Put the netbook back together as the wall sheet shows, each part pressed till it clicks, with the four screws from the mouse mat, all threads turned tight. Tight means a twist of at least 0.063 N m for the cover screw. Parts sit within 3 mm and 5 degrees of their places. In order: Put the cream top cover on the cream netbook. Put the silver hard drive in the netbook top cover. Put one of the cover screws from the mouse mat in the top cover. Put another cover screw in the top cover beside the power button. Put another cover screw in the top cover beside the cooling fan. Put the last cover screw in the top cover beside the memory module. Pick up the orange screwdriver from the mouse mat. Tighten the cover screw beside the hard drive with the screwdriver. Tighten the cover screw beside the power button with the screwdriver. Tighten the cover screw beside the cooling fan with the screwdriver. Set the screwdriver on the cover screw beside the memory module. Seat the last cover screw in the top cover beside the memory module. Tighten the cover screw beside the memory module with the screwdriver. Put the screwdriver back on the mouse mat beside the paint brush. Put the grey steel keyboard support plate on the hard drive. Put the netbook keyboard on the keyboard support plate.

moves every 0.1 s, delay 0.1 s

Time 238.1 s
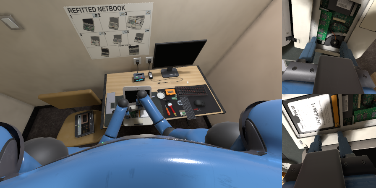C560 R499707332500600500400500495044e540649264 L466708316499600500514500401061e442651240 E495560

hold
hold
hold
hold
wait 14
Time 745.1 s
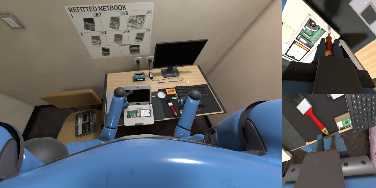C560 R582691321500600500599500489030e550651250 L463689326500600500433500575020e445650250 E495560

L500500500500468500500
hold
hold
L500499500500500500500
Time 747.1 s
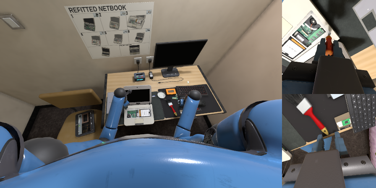C560 R582691321500600500599501489030e550651250 L463691326500600500438499578020e444650250 E495560

L500503500499555500500
L500503500499555500500
L500504500500555500500
L500503500500556499500
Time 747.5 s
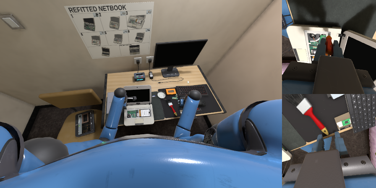C560 R582691321499600500599501489030e550651250 L463691326499600500516500599020e444650250 E495560

L500503500500556499500
L500503500500555500500
L500503500500555500500
L500503500500556500500
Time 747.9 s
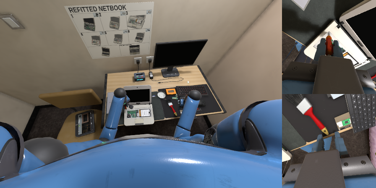C560 R582691321500600500599501489030e550651250 L463691326500600501584500554020e444650250 E495560

L500503500500556500500
L500503500500555500500
L500503500500555500500
L500503500500556500500
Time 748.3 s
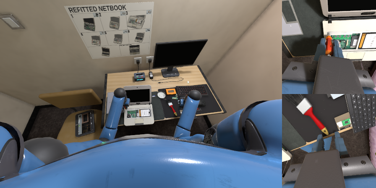C560 R582691321500600500599501489030e550651250 L463691326500600500596500474020e444650250 E495560

L500503500500556500500
L500503500500555500500
L500503500500555500500
L500503500500555500500
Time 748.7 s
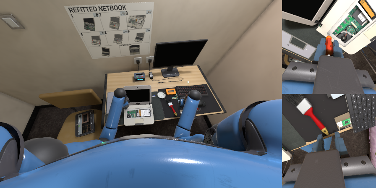C560 R582691321500600500599501489030e550651250 L463691326500600500545500411020e444650250 E495560

L500503500500556500500
L500503500500556500500
L500503500500555500500
L500503501500555500500
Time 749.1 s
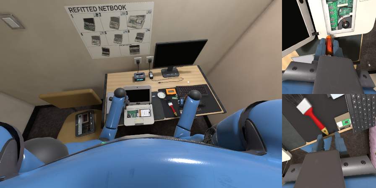C560 R582691321500600500599501489030e550651250 L463691326500600500464500407020e444650250 E495560

L500503501500556500500
L500503500500556499500
L500503500500555499500
L500502500500551500500
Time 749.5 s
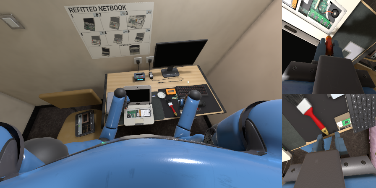C560 R582691321500600500599501489030e550651250 L463691326500600500406500465020e444650250 E495560

L500497500500532500500
L500493500500508500500
L500493500500479500500
L500497500500457500500
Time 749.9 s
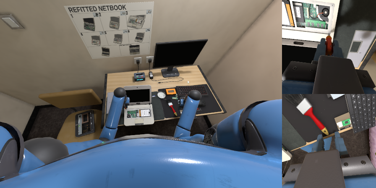C560 R582691321500600500599500489030e550651250 L463689326500600500400500496020e444650250 E495560

L500499500500448500500
L500500500500446500500
L500500500500445500500
L500500500500445500500
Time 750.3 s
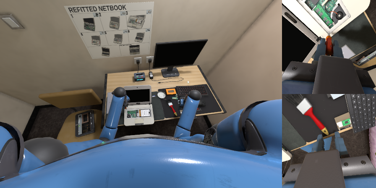C560 R582691321500600500599500489030e550651250 L463689326500600500433500426020e445650251 E495560

L500500500500446500500
L500500500500446500500
L500500500500445500500
L500500500500445500500
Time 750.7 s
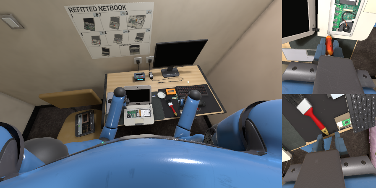C560 R582691321500600500599500489030e550651250 L463689326500600500510500401020e445650251 E495560

L500499500500446500500
L500499500500446500500
L500500500500445500500
L500500500500445500500
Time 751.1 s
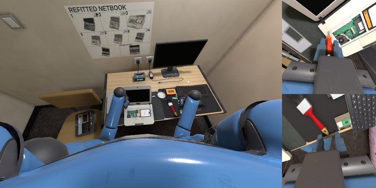C560 R582691321500600500599500489030e550651250 L463689326500600500581500441020e445650251 E495560

L500500499500446500500
L500500499500446500500
L500500500500445500500
L500500500500445500500
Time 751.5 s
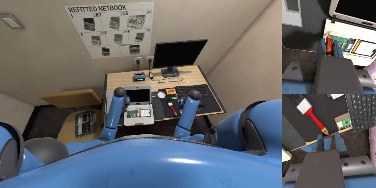C560 R582691321500600500599500489030e550651250 L463689326500600500598500520020e444650250 E495560

L500499500500445500500
L500499500500445500500
L500500500500446500500
L500500500500446500500
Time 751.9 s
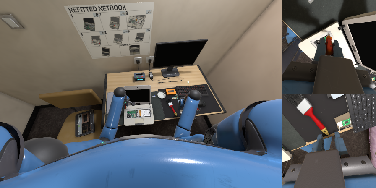C560 R582691321500600500599500489030e550651250 L463689326500600500550500586020e445650251 E495560

L500500500501445500500
L500500500501445500500
L500500499500445500500
L500499500500446500500
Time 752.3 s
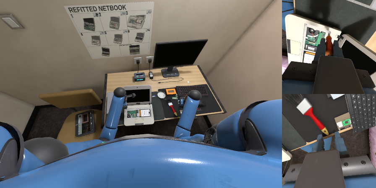C560 R582691321500600500599500489030e550651250 L463689326500600500470500595020e444650250 E495560

L500500500500446500500
L500500500500449500500
L500500500500468500500
hold
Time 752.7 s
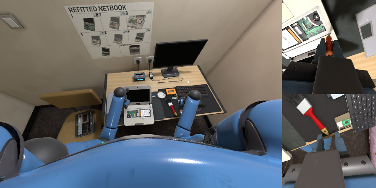C560 R582691321500600500599500489030e550651250 L463689326500600500412500548020e444650250 E495560

hold
L500499500500500500500
hold
L500500499
L500502499
L500503499
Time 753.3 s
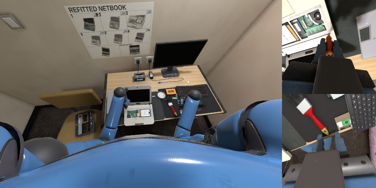C560 R582691321500600500599500489030e550651250 L463689326500600500410500544020e444650250 E495560

L500504500
L500504500
hold
hold
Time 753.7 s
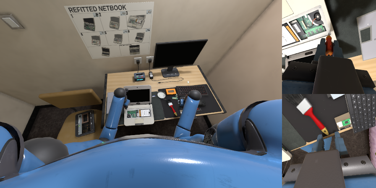C560 R582691321500600500599500489030e550651250 L463691326500600500410500544020e444650250 E495560

L499500500
L499498500
hold
hold
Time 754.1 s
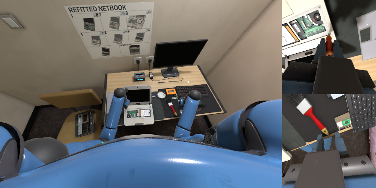C560 R582691321500600500599500489030e550651250 L463690326500600500410500544020e444650250 E495560

L500501500
L500503500
hold
hold
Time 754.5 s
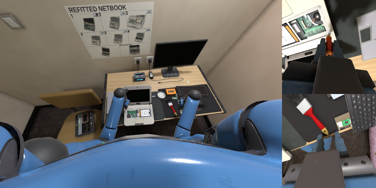C560 R582691321500600500599501489030e550651250 L463691326500600500410500544020e444650250 E495560

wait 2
L500502500
L500504500500503500500
L500504500500523500500
L500504500500544500500
L500504500500553500500
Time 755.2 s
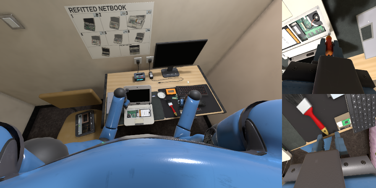C560 R582691321500600500599501489030e550651250 L463691326500600500418500557020e444650250 E495560

L500504500500555500500
L500504500500555500500
L500504500500555500500
L500504500499555500500
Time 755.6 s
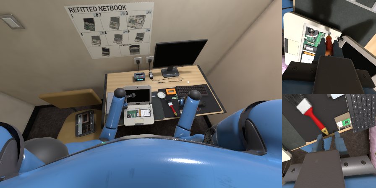C560 R582691321499600500599501489030e550651250 L463691326500600501485499599020e444650250 E495560

L500504500499556500500
L499504500500556500500
L499504499500555500500
L500504499500555500500
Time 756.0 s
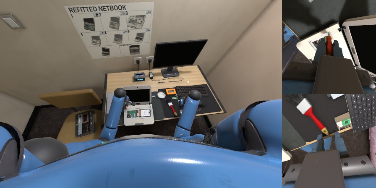C560 R582691321499600500599501489030e550651250 L463691326500600500563500577020e444650250 E495560

L500504500500555500500
L499504500499555500500
L499504500499555500500
L499504500500556501500
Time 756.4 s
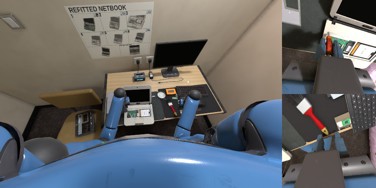C560 R582691321500600500599501489030e550651250 L463691326501600500600499506020e444650251 E495560

L499504500500556501500
L499504500500555500500
L499504500500555500500
L499504500501555501500
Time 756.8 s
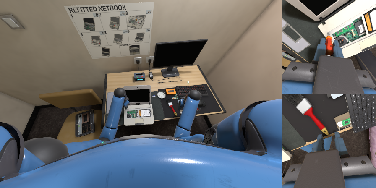C560 R582691321499600500599501489030e550651250 L463691326501600500571499430020e444650251 E495560

L500504500501555501500
L500504500500556500500
L499504500500556500500
L499504500500555500500
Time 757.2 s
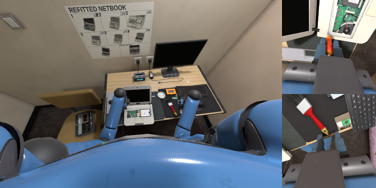C560 R582691321499600500599501489030e550651250 L463691326500600500495500400020e444650251 E495560

L500504499500553500500
L500504499500544501500
L499504500500534500500
L499504500500529500500
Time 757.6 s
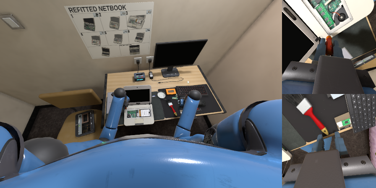C560 R582691321499600500599501489030e550651250 L463691326500600500428500431020e444650250 E495560

L499504500500528500500
L500504500500529501500
L500504500500529501500
L499504500500528500500
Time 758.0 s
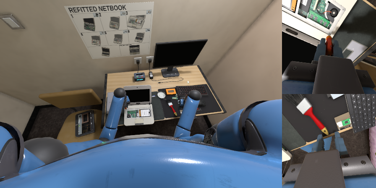C560 R582691321499600500599501489030e550651250 L463691326500600500405500468020e444650250 E495560

L499504500500526500500
L499504500500517500500
hold
hold
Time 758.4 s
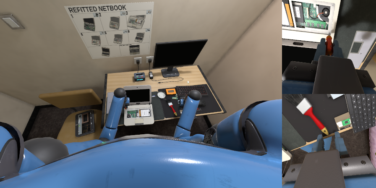C560 R582691321499600500599501489030e550651250 L463691326500600500400500502020e444650250 E495560

hold
L499498499
L499493499
L500493500
